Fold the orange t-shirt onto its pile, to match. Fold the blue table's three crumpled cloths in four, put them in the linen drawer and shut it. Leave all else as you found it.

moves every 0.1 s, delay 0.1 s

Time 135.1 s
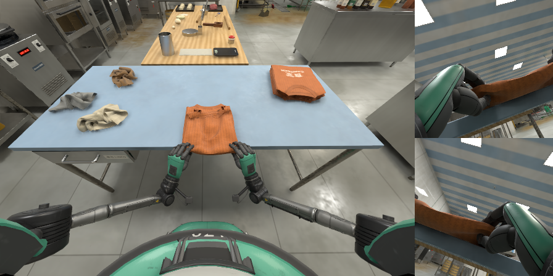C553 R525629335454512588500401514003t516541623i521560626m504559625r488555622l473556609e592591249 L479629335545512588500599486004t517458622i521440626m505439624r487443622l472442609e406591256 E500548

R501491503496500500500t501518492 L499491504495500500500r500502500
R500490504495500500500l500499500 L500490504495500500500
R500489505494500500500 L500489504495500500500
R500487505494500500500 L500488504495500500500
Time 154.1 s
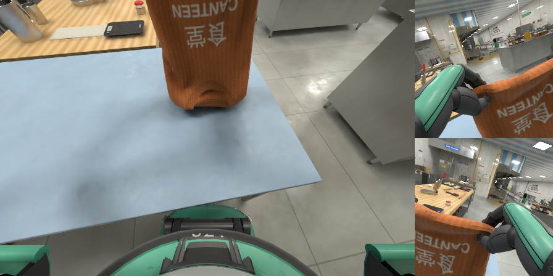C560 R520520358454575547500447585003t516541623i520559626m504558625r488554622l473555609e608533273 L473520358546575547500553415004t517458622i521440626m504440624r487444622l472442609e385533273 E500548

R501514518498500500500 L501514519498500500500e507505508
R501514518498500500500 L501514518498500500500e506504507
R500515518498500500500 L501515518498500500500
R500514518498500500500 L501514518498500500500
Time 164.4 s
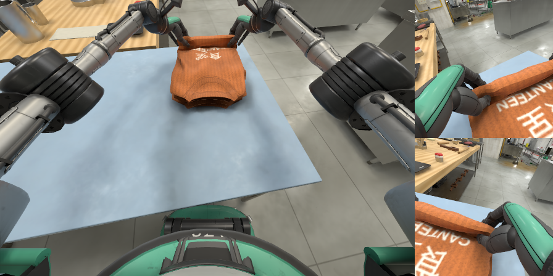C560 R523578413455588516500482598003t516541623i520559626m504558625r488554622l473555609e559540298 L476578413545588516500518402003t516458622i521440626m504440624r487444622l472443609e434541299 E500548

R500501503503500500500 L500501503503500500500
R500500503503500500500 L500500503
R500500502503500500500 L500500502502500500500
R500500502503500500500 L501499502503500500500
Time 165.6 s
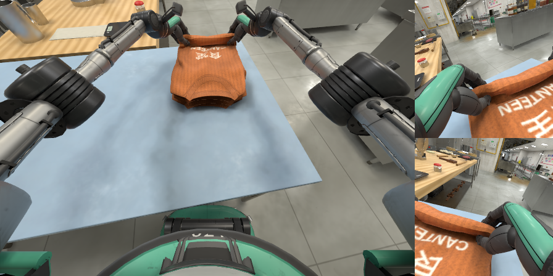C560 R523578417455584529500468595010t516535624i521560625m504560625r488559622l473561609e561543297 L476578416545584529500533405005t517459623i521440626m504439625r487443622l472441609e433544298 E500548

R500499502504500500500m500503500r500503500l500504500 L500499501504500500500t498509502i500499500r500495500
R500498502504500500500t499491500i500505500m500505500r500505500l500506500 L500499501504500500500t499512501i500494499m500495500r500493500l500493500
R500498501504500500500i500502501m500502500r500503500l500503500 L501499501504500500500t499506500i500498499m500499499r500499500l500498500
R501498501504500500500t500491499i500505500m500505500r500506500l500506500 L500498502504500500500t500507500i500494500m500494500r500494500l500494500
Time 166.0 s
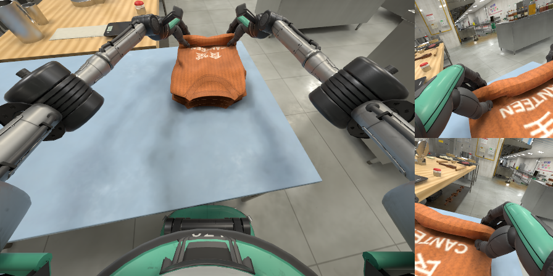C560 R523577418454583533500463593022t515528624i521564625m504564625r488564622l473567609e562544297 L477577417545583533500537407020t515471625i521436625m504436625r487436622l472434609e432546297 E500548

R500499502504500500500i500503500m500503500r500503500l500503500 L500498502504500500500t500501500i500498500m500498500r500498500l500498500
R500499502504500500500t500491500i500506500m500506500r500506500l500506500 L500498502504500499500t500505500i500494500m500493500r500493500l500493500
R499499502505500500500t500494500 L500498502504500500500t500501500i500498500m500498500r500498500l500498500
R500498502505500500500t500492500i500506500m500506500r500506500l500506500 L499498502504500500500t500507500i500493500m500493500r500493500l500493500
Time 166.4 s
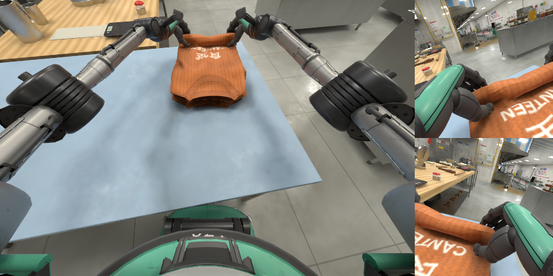C560 R523576419455580539500457590038t515518624i521570625m504570625r488571622l472573609e563546296 L477577419545580539500543410031t515476624i521430625m504430625r487430622l472428609e431547297 E500548

R500498502504500500500t500495500 L500498502504500500500t500502500i500498500m500498500r500498500l500498500
R500498502504500500500t500493500i500506500m500506500r500506500l500506500 L500498502505500500500t500507500i500493500m500493500r500493500l500493500
R500498502504500500500r500504500l500504500 L501498502505500500500t500502500i500498500m500498500r500498500l500498500e497500500
R500498501504500500500t500493500i500506500m500506500r500506500l500506500 L500498501504500500500t500507500i500494500m500494500r500493500l500493500e497499500
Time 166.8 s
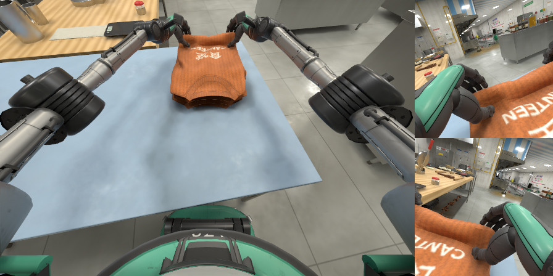C560 R523575420455578544500451587050t515512624i521577625m504577625r487577622l472580609e563547296 L477576420545578544500549413042t515481624i521425625m504424625r487424622l472422610e431548297 E500548

R500497501504500500500t500496500i500503500r500503500l500503500 L500497501504500500500t500502500i500499500m500499500r500498500l500498500
R500496501504500500500t500494500i500505500m500505500r500505500l500505500 L500496501503500500500t500507500i500494500m500494500r500494500l501494500
R500497501503500500500t500496500 L500496501503500500500t500502500i500498500m500498500r500499500l501499500
R500495501502500500500t500496500i500504500m500504500r500504500l500503500 L500494501t500506500i500494500m500494500r500494500l500494500
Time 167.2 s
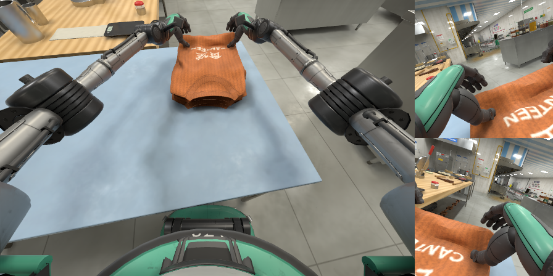C560 R523574421455575548500447585061t515506624i522582625m504583625r487583622l472586609e564548296 L476574421545575548500553415052t514487624i521420625m504420625r487419622l473417610e430548297 E500548

R500494500502500500500t500496500i499503500m500503500r500504500l500503500 L500494500502500500500t501502500i500498500m500498500r500498500l500499500
R500492500t500497500i499503500m500503500 L500492500t501506500i500495500m500495500r500495500l500495499
R500491500501500500500t500501500r500502500l500502500 L500492500501500500500t500502500i500498500m500498500r500498500l500499499
R500490500t500503500 L500490499t500504500i500496500m500496500r500496500l500496499
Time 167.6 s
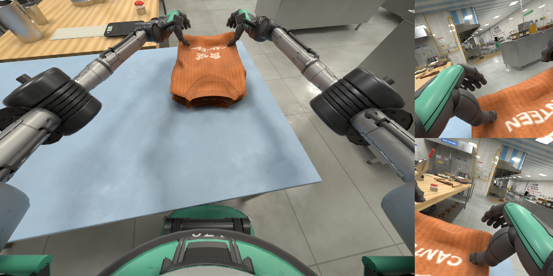C560 R523571421455574549500445583068t515503624i521586625m504586625r487587622l472589609e564548296 L476571421545574549500555417061t515491625i521415625m504415625r487415622l472413609e430547297 E500548

R500491499 L500491498t500502500r500498500l500499500
R500490497e510495500 L500491497499500500500l501500501
R500489495499500500500 L501490495l500500501
R501488493498500500500 L500488493499500500500
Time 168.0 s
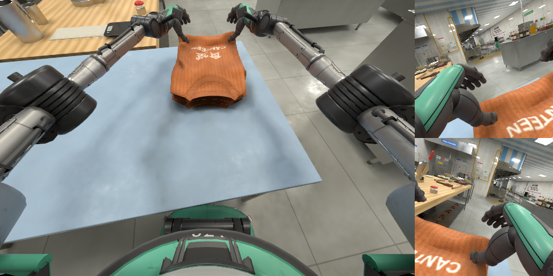C560 R523567420455575549500445584065t515506624i521586625m504586625r487587622l472589609e568546295 L477567420545575549500555416065t515493625i521413625m504413625r487413622l473411609e427546296 E500548

R500487491 L500488491498500500500
R500488490498500500500 L500488490
R500488489 L500488489499500500500l500498499
R500487488 L500487488498500500500
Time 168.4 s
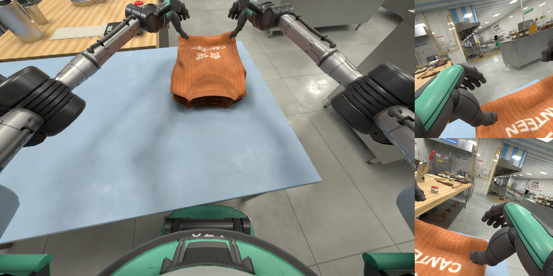C560 R523563417455576547500447585065t515506624i521586625m504586625r487587622l472589609e573545294 L476563416545576548500553415065t515493625i521413625m504413625r487413622l473413610e423546295 E500548

R500487487499499501500 L500487487l500497499
R500487487498499500500 L500487487499501500500l499496499e486496496
R500487487498500500500 L500488487499501500500
R500486487 L500486487498500500500l499498499
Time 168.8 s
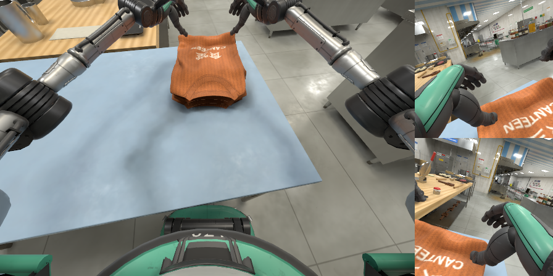C560 R523557411455577545500449586065t515506624i521586625m504586625r487587622l472589609e580545292 L476557411545577546500551414065t515493625i521413625m504413625r487413622l473411609e416546293 E500548

R500488488499500500500 L500489487
R500492492 L501492492
hold
hold
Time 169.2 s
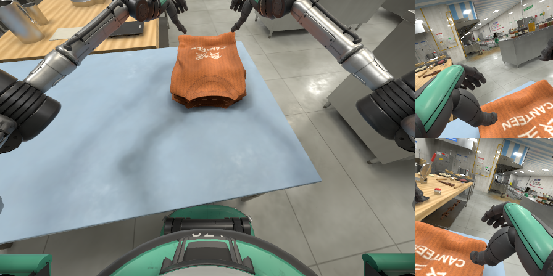C560 R523554407455577545500450586065t515506624i521586625m504586625r487587622l472589609e583545291 L476554407545577545500550413065t515493625i521413625m504413625r487413622l472411609e413545292 E500548

hold
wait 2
L500499499
R499499499
L500499500
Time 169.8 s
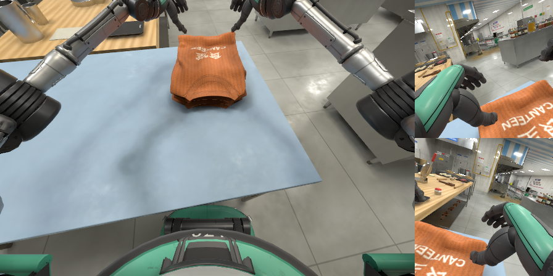C560 R523554407455577545500450586065t515506624i521586625m504586625r487587622l472589609e583545290 L476554407545577545500550413065t515493625i521413625m504413625r487413622l472411609e413545292 E500548

hold
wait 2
Lt505498500i500497500
Lt531481499i501484498m500489501r500496500
Lt552456486i503461487m500472500r499483500l498493498
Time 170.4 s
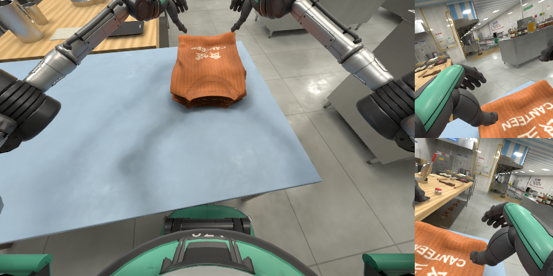C560 R523554407455577545500450586065t515506624i521586625m504586625r487587622l472589609e583545290 L476554407545577545500550413065t526489625i522407625m504410626r487412622l472411609e413545292 E500548

Lt548435468i504455478m500452490r497465493l494485493
Lt517428455i504467479m500453481r496453480l490474484
Lt488443461i502484487m500466479r496462476l491477482
Lt482468478i501493493
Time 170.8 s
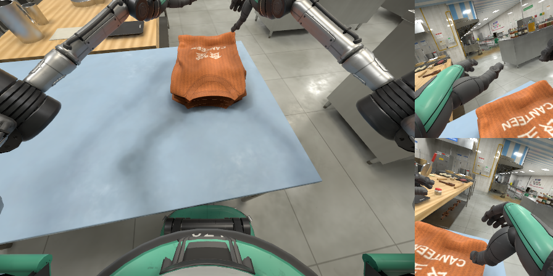C560 R523554407455577545500450586065t515506624i521586625m504586625r487587622l472589609e583545290 L476554407545577545500550413035t570408581i526361602m504354610r483362605l463386595e413545292 E500548

Lt488489493i501495494m501492492
Lt494498501r500498498l499496495
Rt505503501i501504500m500501500 Lt497499501i500498498
Rt531520500i502519497m500512501r500505500
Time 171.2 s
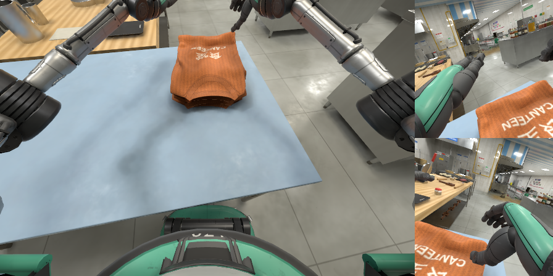C560 R523554407455577545500450586065t516507624i521587625m504586625r487587622l472589609e583545290 L476554407545577545500550413030t556397575i527356597m505347602r482355597l461381590e413545292 E500548

Rt551544487i503535489m500529500r499515499l498506498 Ll499497496
Rt548565468i504544478m501548490r497537492l493520489 Lt501500500
Rt517572455i504533480m501547481r496544484l490527483
Rt488557462m501534479r497533482l491524481
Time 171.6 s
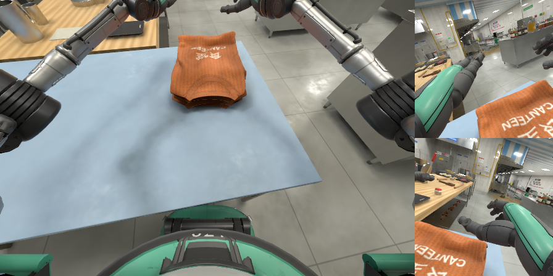C560 R523554407455577545500450586048t575572596i525634606m504636617r485624615l466607601e583545290 L476554407545577545500550413030t557397574i527356597m505346602r482355597l461381590e413545292 E500548

Rt482532477i501509492r498516488l495514487 Lt499500500
Rt489511493i501505494m500507492r499509491 Lt498499500
Rt494503499r499507494l499504496
Ri500500499m500502498 L500500499t500499500
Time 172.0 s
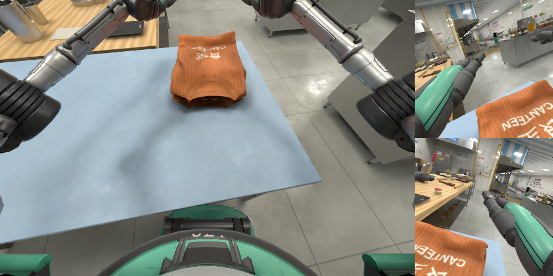C560 R523554407455577545500450586029t557603574i527641600m505652602r483643599l461619590e583545290 L476554407545577545500550413030t556396574i527356597m505346602r482355597l461381590e413545292 E500548

R500501499499500499500t498500501i500499500 L500501498t501500500
R501503498499499498500t500501500i500499500l500500499 L500503498499501502500l499497496
R501505497499499497500i500504495 L499505497498501503500t501501500
R501507496498499496500 L499507496498501504500t499500500
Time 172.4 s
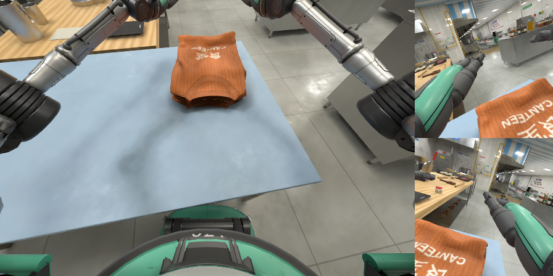C560 R523555407456578544498451587027t556604575i526638604m505654602r482645598l461620589e583544290 L476555407544578544499549413030t557396574i527356597m505346602r482355597l461380589e413545292 E500548

R501509495497498494500t501500500l499504495 L499509495498502506500
R501509495497498493500t501500500 L499511495497502507500l500497496
R501511495497498492500 L499512495496502508500
R501513495496498492500t501500500e500494501 L499513495496502508500
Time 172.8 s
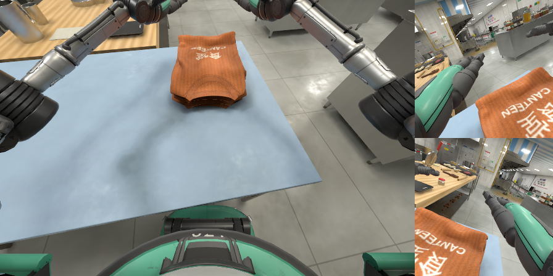C560 R524560404463585539491455589028t556604574i526641601m505654602r482645598l461620588e584544290 L476560404537585539491544411030t556396574i527356597m505346602r482355597l461380589e412545292 E500548

R501515495496497491500t500500501 L499514495496503509500
R501515496496497490500i500499500 L499515495495503510500
R500516496495497489500t501500500i501503496 L499516496495503511500
R500516497495497489500t499500500 L500517497495503511500
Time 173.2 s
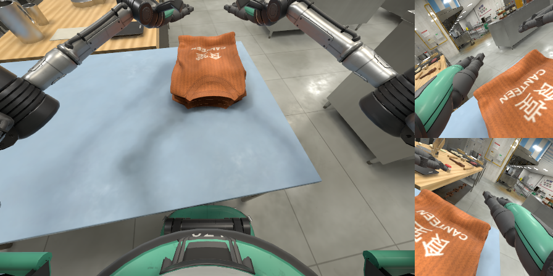C560 R525567403475591532481463591028t557603575i526639603m505654602r482645598l461621588e582542291 L475567402526591531482537409030t556396574i527356597m505346602r482355597l461379588e414543293 E500548

R499517498495497489500 L501517498495503511500
R499518498494497488500 L500517499495503512500
R499517499494497488500t498501500i500499500 L501518499495504512500
R499518500496497491500t497501500i500503496 L501518500496503509500
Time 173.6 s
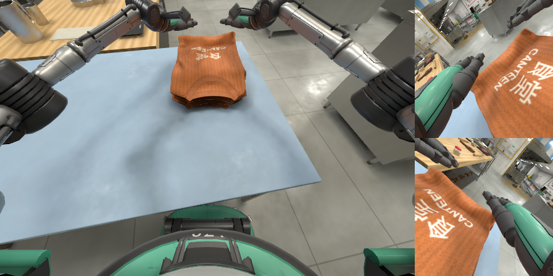C560 R525574401487596524473474593029t556603574i527641601m505654602r482645598l461621588e579541293 L474574401513596524473527408030t556396574i527356597m505346602r482355597l461379588e417543294 E500548

R499518502t499501500 L501518501498501505500
R499519503500500498500t501500500 L501518503
R498518504 L502518505
R498515505 L502516505e507502502
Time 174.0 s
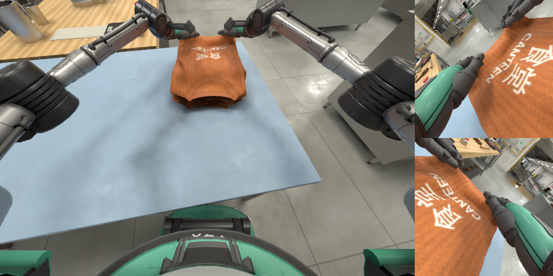C560 R524583403493597521470478593028t556604574i526641600m505654602r482645598l461621588e573543295 L475583402507597521470522407030t556396574i527356597m505346602r482355597l461379588e422544296 E500548

R499514504t501499500i500499500 L502513504
R499512503i500503496 L500511503
R499510502t499500500 L501511502
R499508502t500501500 L501509502
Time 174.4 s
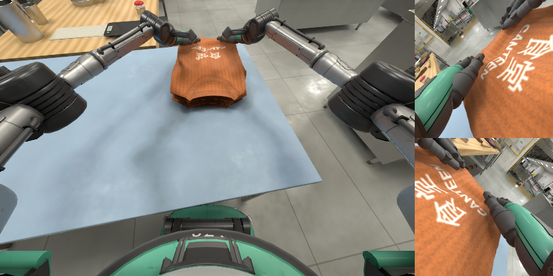C560 R524588404493597521470478593029t556603574i526640601m505654602r482645598l461621588e571545295 L475588404507597522470523407030t556396574i527356597m505346602r482355597l461379588e425545296 E500548

R499508502 L501507501
R500506501i500499500 L500506501
R500505500i501503497 L500506501
R500504500 L501505501
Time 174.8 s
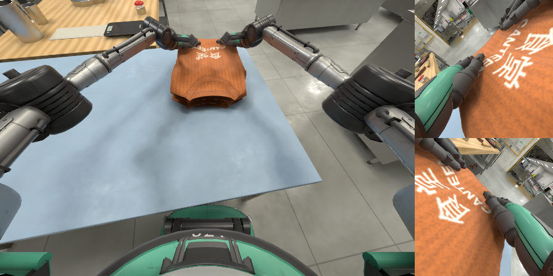C560 R524591405493597522470477593028t556604574i526640602m505654602r482645598l461621588e569546295 L475591405507597522470523407031t556396574i527356597m505346601r482355597l461379588e426546296 E500548

R499504501i501504494l500499500 L501503500
Ri500501498 L501502500
R499501500i500501498r500500499l499502497 L500502500
Ri500501498l499504495 Li500501501m499501501
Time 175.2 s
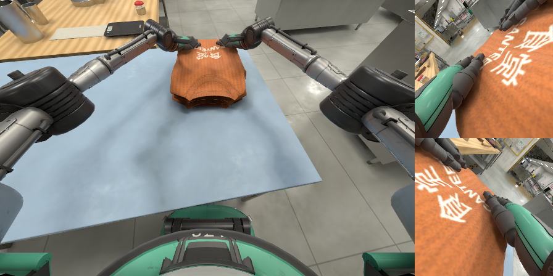C560 R523592405493597522470477593029t556604574i527641600m505654602r482645598l461619590e568546295 L476592405507597522470523407031t556396574i527356596m505346601r482355597l461379588e427547296 E500548

R501501500i500501497r500500499 Ll500501500
Ri500501496r500499500 Li500502501
Rr500500499
Ri500504492r500504494 Lm500501501l499496495
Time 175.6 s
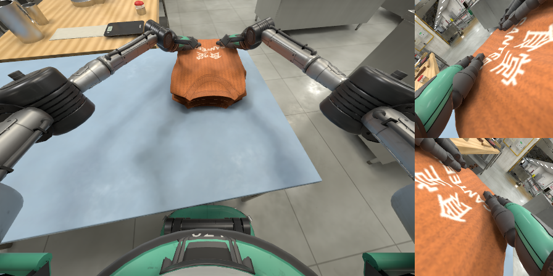C560 R524592405493597522470477593029t556604574i527642597m505654602r483641602l461620589e568546295 L476592405507597522470523408030t556396574i527357596m504346602r482355597l461381590e427547296 E500548

Ri500504493r500505492 Ll499495493
Ri500502498r499505491 Ll498495493
R500500500i500502500r500501495 Li500501502l499497495
Ri500498505r500501498 Ll500501500
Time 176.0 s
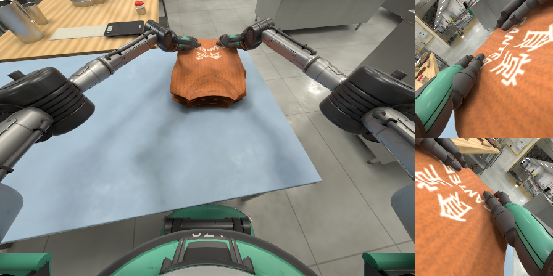C560 R524592405493597522470477593031t556604574i527647592m505654602r482645596l461620588e568546295 L476592405507597522470523407030t556396574i527356596m504347602r482355597l460378587e427547296 E500548

Ri500498504r500499502 Lr500501501
Ri500497504r500498504 Li501502502
Rr500499502 Lm501501501l499497495
Ll499496494
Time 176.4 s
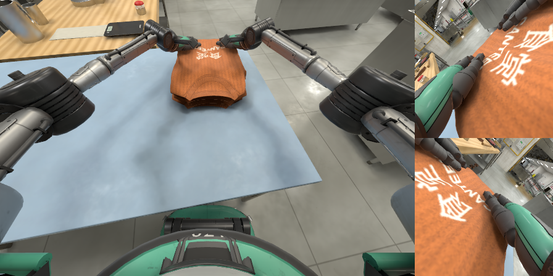C560 R524592405493597522470477593030t556604574i527644596m505654602r483644598l461621588e568546295 L476592405507597522470523408030t556396574i527357597m504347602r482355598l461381590e427547296 E500548

Ri500499501 Li500501502l499495493
R500500500 Ll500497496
Ri500499501 Ll500501500
Lm500500501l500501500
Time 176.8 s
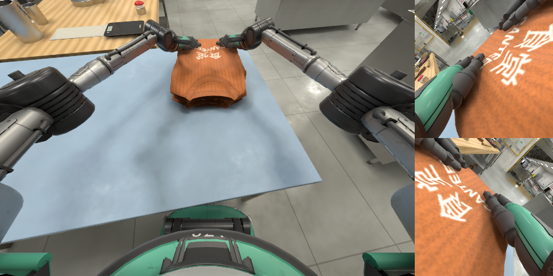C560 R524592405493597522470477593030t556604574i527643597m505654602r482645597l461621588e568546295 L476592405507597522470523407030t556396574i527356597m505347602r482355597l461379588e427547296 E500548

Lr500500501l500501500
Ll499496495
L500500500l499495494
R500498500 L500499500r500499499l499495493
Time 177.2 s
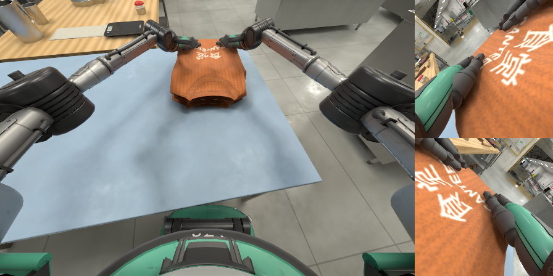C560 R524592405493597522470477593030t556604574i527643597m505654602r482645597l461621588e568546295 L476592405507597522470523407030t556396574i527356597m505346602r482355598l461379588e427547296 E500548

R500496500 L500497500m499500500r499499498l499497496
R500494500 L500494500i499502501l500501500
R500492500 L500492500r500499498
R500489500e502492501 L500490499m500500499r500499498
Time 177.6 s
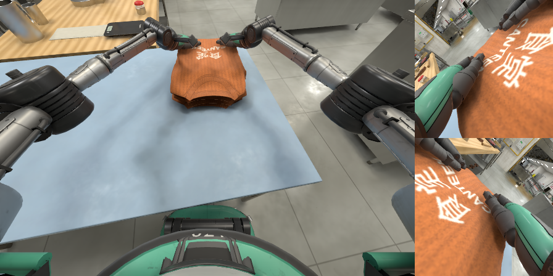C560 R524590405493597522470477593030t556604574i527643597m505654602r482645598l461621588e569546295 L476590405507597522470523407029t556396574i526358598m504346602r482356599l461380589e427546296 E500548

R500487499 L500488499i500499499l499497496
R500486499 L500485500m501500500
R500486499 L500484500i500498499
R500484500 L500484500r500497497
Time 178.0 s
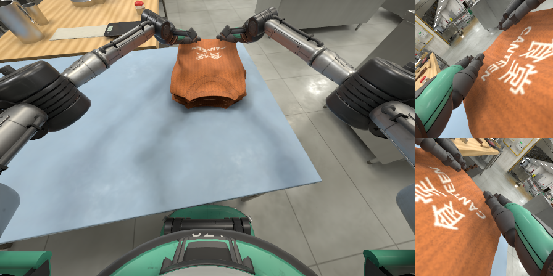C560 R524585405493597522470477593030t556604574i527643597m505654602r482645598l461621588e570543296 L476585405507597522470523407030t556396574i526357597m505346602r482357601l460380589e426544297 E500548

R500483500 L500484500
R500483500 L500484500r500497497
R500484499 L499484499r500498497
R501485497499500500500 L498484497499499500500
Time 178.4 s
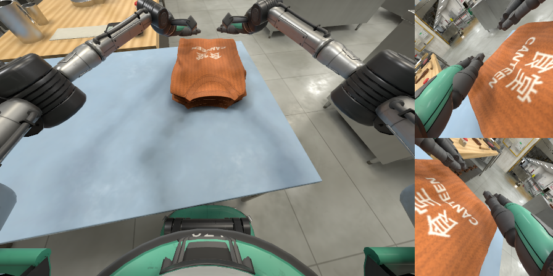C560 R524578405493597522470477593030t556604574i527643597m505654602r482645598l461621588e570540296 L476578405507597522470523407030t556396574i526356597m505346602r482355598l460380588e425541297 E500548

R504484492 L495484492
R508484486499501500500 L492484486r500499498
R512485479 L488484478499499501500r500499498
R514485472499501500500 L485485472r500498497e466494488
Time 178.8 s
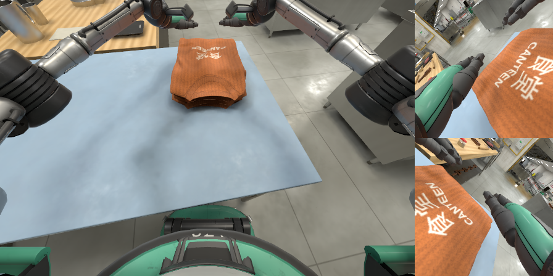C560 R526572401494598521471478593030t556604574i527643597m505654602r482645598l461621588e575539295 L473572401507598521471522407030t556396574i526356597m505346602r483357600l460380588e421540296 E500548

R518486466498501500500e539495483 L482486466498499500500r500498497
R521486461 L479486461
R523487456498501500500 L476487457498499500500
R524488453 L474488454l500498497
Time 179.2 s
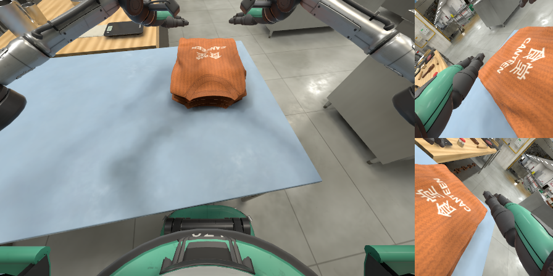C560 R535566384494598520472479594030t556604574i527643597m505654602r482645598l461621588e596537284 L464566384506598520473521406030t556396574i526356597m505346602r483358601l460379588e400538286 E500548

R525489452498501499500 L473489452
R526490451 L473491451498500500500
R526491452e534492462 L473491452497499500500e466491463
R525493453498500500500e530491461 L474492453
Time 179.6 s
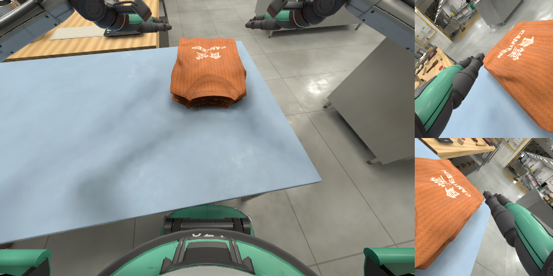C560 R546561363495598519473480594030t556604574i527643597m505654602r482645598l461621588e611535269 L452561364505598519474520405030t556396574i526356597m505346602r483358601l461380588e384536271 E500548

R524494456e525492462 L476493456
R522494460498501500500e521492463 L478495460498500501500
R518496466 L480496466
R515496472 L484496472
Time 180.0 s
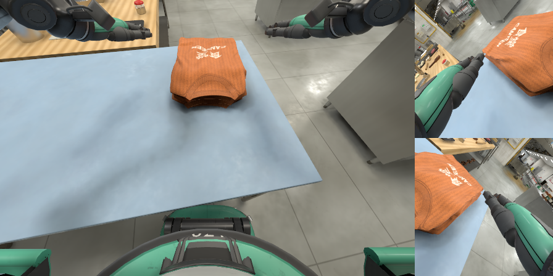C560 R554559348496598518474482595030t556604574i527643597m505654602r482645598l461621588e619533257 L443559348504598518474518405030t556396574i526356597m505346602r483358601l461380588e376533259 E500548

R512497478 L488498478
R508498485 L492498486
R504500492 L495499492
R502500498 L498500497499499500500
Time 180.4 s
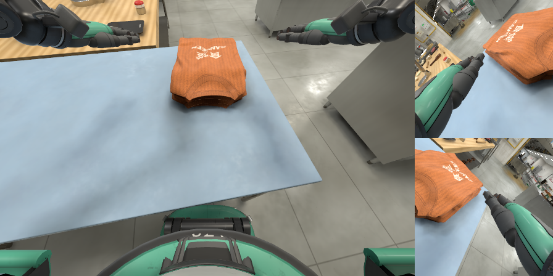C560 R558558339495598517474482595030t556604574i527643597m505654602r482645598l461621588e623530246 L438558340504598517474518405030t556396574i526356597m505346602r483358601l461380588e372531248 E500548

hold
hold
hold
Lt503501501i500502502m500501500l500500499
Lt518519511i499510510m499506505r500499498
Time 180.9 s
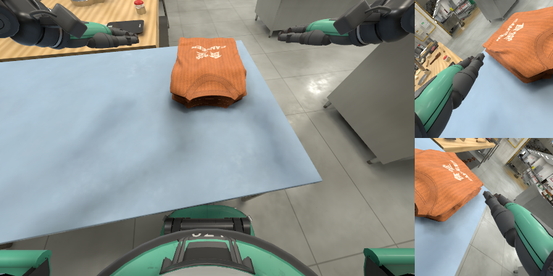C560 R558558339495598517474482595030t556604574i527643597m505654602r482645598l461621588e623530245 L438558340504599517475517405030t556396574i526356597m505346602r483358601l461379588e372531248 E500548

Lt521547530i497522519m499521516r501505505l501500500
Lt499575543i495530522m499530518r503520514l505504505
Lt456589539i496522514m500531514r504526516l508507507
Lt445570521i498517508m500523508r503526512l508509508
